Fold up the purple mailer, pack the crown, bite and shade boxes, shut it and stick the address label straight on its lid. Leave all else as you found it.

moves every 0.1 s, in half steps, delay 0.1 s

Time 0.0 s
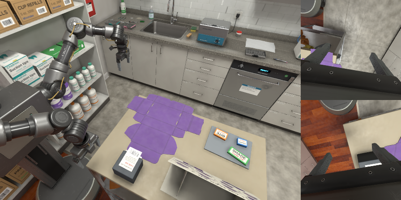C546 R428690337500600500543500590110e378593302 L450680512500600500543500590110e391599490

hold
R500496500 L500496500
R500490500e500490500 L500490500e500490500
R498480500e500478500 L498480500e500478502
R498470500e502468500 L498468500e500468502
R498460500e500462500 L498460498e500462500
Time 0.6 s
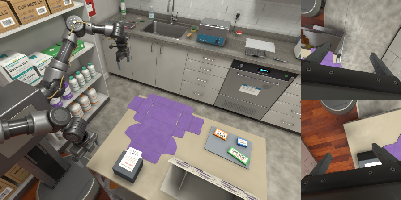C546 R428687337500600500543500590110e378591302 L450677512500600500543500590110e391597490

R500452500e498456500 L500452498e500456498
R500444498e494450499 L500444500e501450494
R500450498e498454500 L500450500e500454496
R500458500e500460500 L498458500e500458500
R500460500e500460500 L500460500e500460500
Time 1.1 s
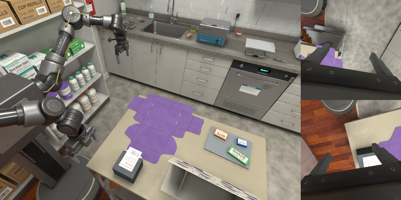C546 R428674337500600500543500590110e377579302 L450664512500600500543500590110e391585489

R500462500e500460500 L500460500e500460500
R498462498e500460500 L500460500e500460500
R498460498e500460500 L498460498e500460502
R500458500e500458500 L498456498e500458500
R500460500e502460500 L500458500e500460500
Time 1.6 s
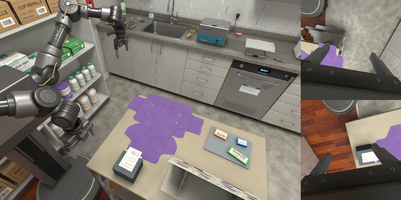C546 R428663337500600500543500590110e377568302 L450653512500600500543500590110e391574489

R500458500e500458500 L500458500e500458500
R500460500e500460500 L500462500e500460502
R500458500e500458500 L500458500e500458500
R498458500e500458500 L500458500e500458500
R498458500e500458500 L498458500e500458500
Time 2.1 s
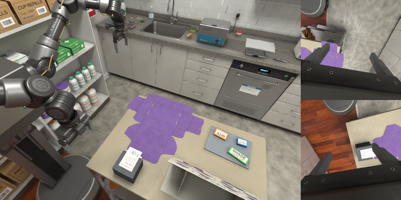C546 R428652337500600500543500590110e377557302 L450642512500600500543500590110e391563489

R500456498e500458500 L498456498e500458500
R500460498e500460500 L500458498e500460500
R500460500e500460500 L500460500e500460500
R498462500e500460500 L500460500e500460500
R500458500e500458500 L500458500e500458500
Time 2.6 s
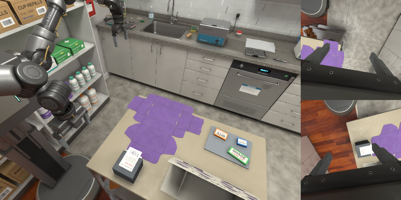C546 R428641337500600500543500590110e377546302 L450631512500600500543500590110e391552489

R500460498e502460500 L500460500e500460502
R500468500e504464498 L498468500e499464506
R498480500e504474498 L498480498e499474506
L500490498
hold
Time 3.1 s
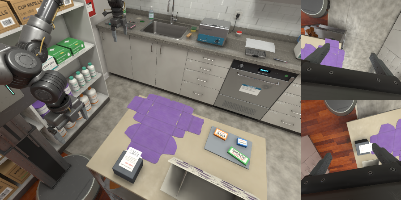C546 R428633337500600500543500590110e378536302 L450623512500600500543500590110e391542490

hold
hold
hold
R469514473500538500470 L498498500
R439530446500576500500
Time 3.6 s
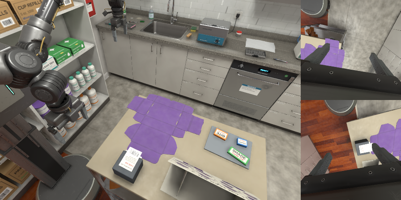C546 R428633337500600500546500589110e378536302 L450623512500600500543500590110e391542490

R427540432500590500500
R425544430500590500500
R424548434500590500500e492516419
R426550438500590500500e494520425
R430554441500588500500e495526429
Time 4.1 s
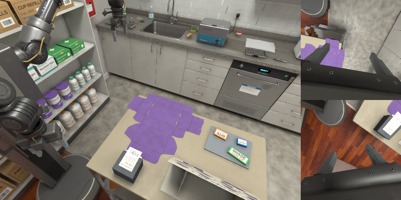C546 R408645319500600500596500526080e377539279 L450622511500600500543500590110e391542490

R432556441500586500500e497532435
R432558441500584502500e496536439
R437556443500578502500e497536447
R459536464500548500500e499522470
hold
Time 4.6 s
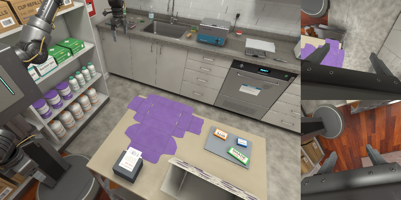C546 R391660304500600500589500453080e376548262 L450622512500600500543500590110e391542490

R498500502500502500500
hold
hold
L500502496
L501508492498502500500
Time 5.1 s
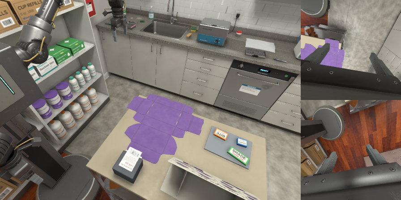C546 R390661304500600500587500451080e376549260 L450623512500600500543500590110e391542490

L503520490494504497500
L505532488490508497500
L508546485486510497500
L512556477483512494500
L518564464481516494500e500558536
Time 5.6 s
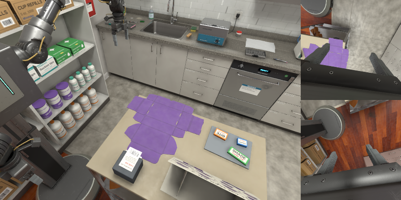C546 R390661304500600500587500451080e376549260 L452631508502600492548507587110e391547494

L523570448479520492500e504570539
L529574435475522489500e508576535
L534576419473524487500e513584531
L542576402471528485500e521592526
L548570382470532483500e530596519
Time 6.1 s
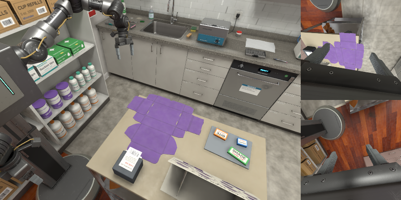C546 R390661304500600500587500451080e376549260 L459651491507595469566519573110e393566503

L553562361468534479500e537602510
L557548339468536477500e546602499
R500500498 L559534319466540474500e562602484
L552518304467544472500
L540506289469546471500
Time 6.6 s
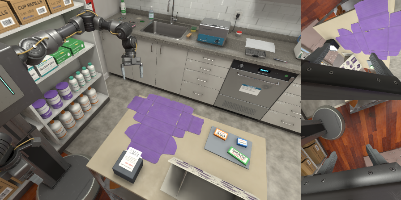C546 R390661304500600500587500451080e376549260 L474665450508579439590520539110e405593504

L522496283471548471500e582578442
L503486279475554471500e590560425
L478482283481560472500e596544409
L453484292487562473500e593532399
L434484304491566473500e592512387
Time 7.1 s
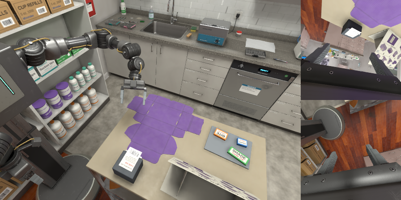C546 R390661304500600500587500451080e376549260 L475663392491563423599499487110e428612486

L420484323497568470500e587492378
L411484346501568468500e575476375
L407486368504568464500e565464372
L409486390506568462500e553448371
L415488411508566461500e543436372
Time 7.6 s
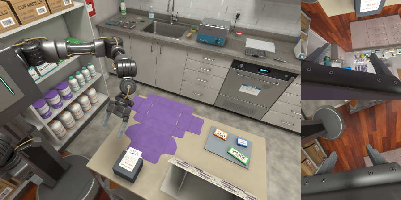C546 R390661304500600500587500451080e376549260 L453659349464570438567473431110e450610453

L423492430512564461500e531424375
Re498500500 L433494447512560459500e516418381
L445496464514556459500e503416390
L458496478516552461500e493416395
L469502489516548463500e484422406
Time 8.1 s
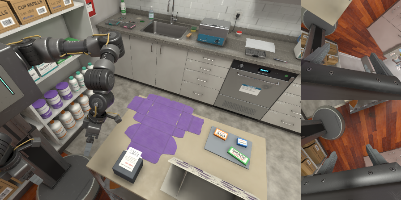C546 R390660304500600500587500451080e376548260 L435657334467589468508468405110e457590421

L480500496516544465500e476422417
L490498501515538469500e473434427
L495496506515532471500e470440437
L501496506515528473500
L505496507514524477500e471454451
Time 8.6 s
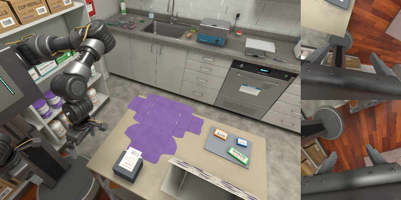C546 R390661304500600500587500451080e376549260 L431657334487599490465486407110e451571400

L505494507512520483500
L505494507507514487500
L504496504505510490500e486480482
L502498504
L502500502502502498500
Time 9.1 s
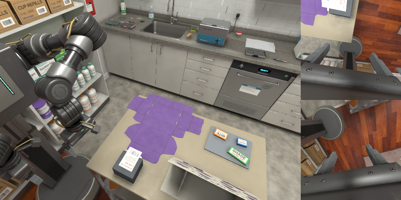C546 R390661304500600500587500451080e376549260 L433656335500600500451499413110e445562391

hold
hold
hold
B500500502
B500500507
B500500515
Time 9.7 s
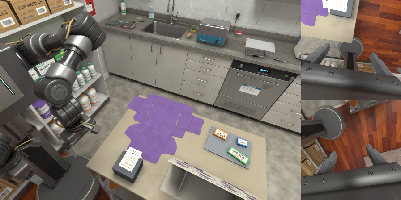C546 R390661304500600500587500451080e376549260 L433656335500600500451500413110e444562390

B500500523
R502500504 B500500530
L502500504 B500500537
B500500544
B500500550
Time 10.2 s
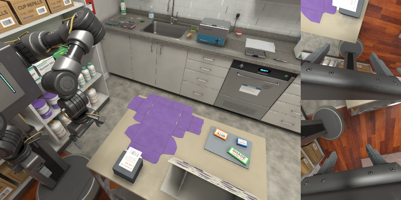C546 R396661311500600500591500459080e386549266 L435656346500600500459500409110e442562402

B500500555
L498498502 B500500561
B500500566
B500500570
L500500502 B500500574
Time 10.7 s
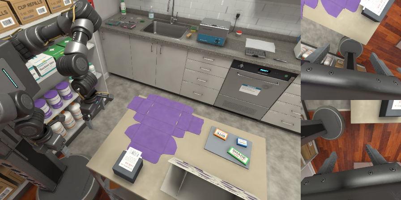C546 R407661329500600500598500480080e406549283 L437656372500600500480500402110e432561428

R500498502 B500500577
B500500579
L498500500500498500500 B500500582
B500500584
B500500584
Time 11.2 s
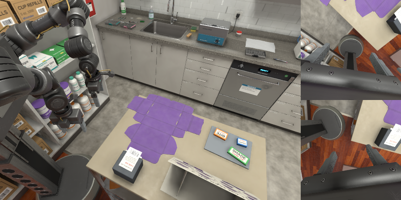C546 R414661356500600500600500509080e427549312 L431656406500600500510500400110e410562458

R498500502 B500500583
B500500583
B500500582
B500500581
B500500577
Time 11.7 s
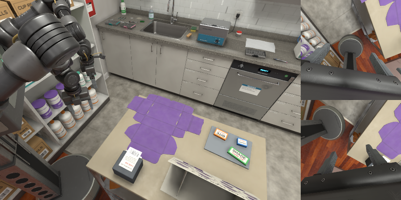C546 R413661387500600500592500540080e439549349 L414656440500600500540500409110e377562482

B500500574
B500500570
B500500566
R500500498 B500500560
B500500554
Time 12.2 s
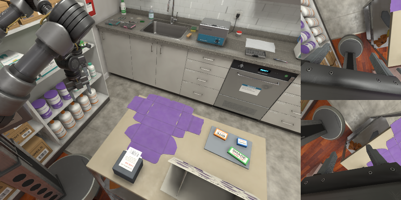C546 R405661412500600500577500563080e440549383 L391656463500600500564500423110e344562494

B500500548
B500500542
L502498498 B500500536
R502500498 B500500529
L502500498500502500500 B500500522
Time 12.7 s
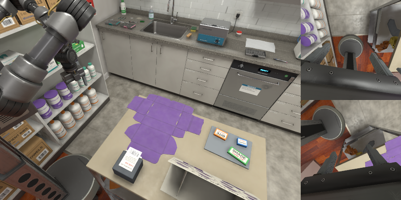C546 R396661426500600500565500576080e435549404 L373656474500600500576500435110e321562496

B500500514
R502500496 L502500498 B500500507
hold
hold
hold
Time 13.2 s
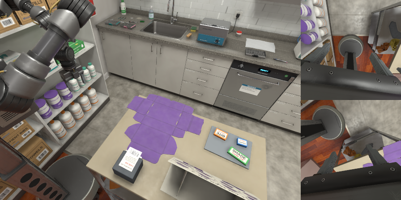C546 R393661430500600500561500579080e434549409 L368656477500600500579500438110e315562496

hold
hold
hold
B504500501
B510500502
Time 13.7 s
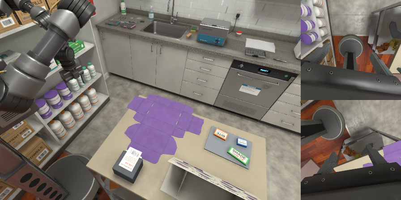C546 R393661430500600500561500579080e434549409 L368656476500600500579500438110e316562496

B517500502
B523500503
B529500504
B535500505
B540500506
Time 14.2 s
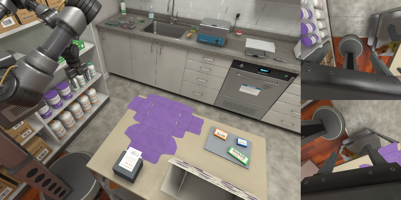C546 R398661438500600501561500580080e439549418 L373656485500600500579500439110e320562505

B545500507
B550500508
B554501508
B558501509
B562501508
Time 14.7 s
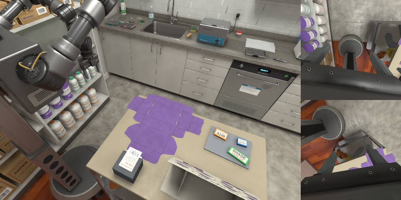C546 R410661461500600501558500581080e452549443 L384656507500600500581500441110e330562526

B565500508
B567501508
B569501510
B571501510
B571501509
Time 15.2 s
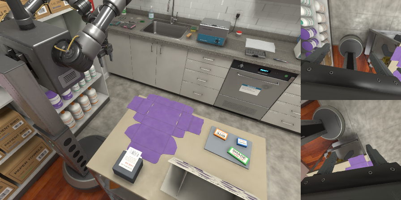C546 R426661495500600500555500583080e468549477 L398656540500600500583500444110e344562556

B571501509
B571501509
B569500509
B568500509
B567501510
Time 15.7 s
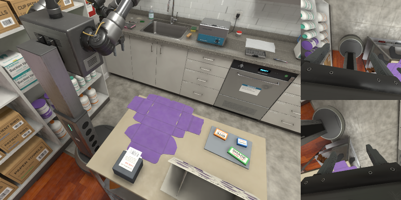C546 R442661531500600500553500585080e485549515 L413656575500600500585500447110e358562589

B564501510
B560500508
B556500507
B552500508
B548500508
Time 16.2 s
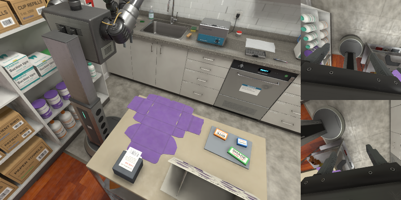C546 R455661564500600500550500587080e498549549 L424656607500600499587500450110e369562619

B543500507
B538500506
B532500505
B526500504
B520500503
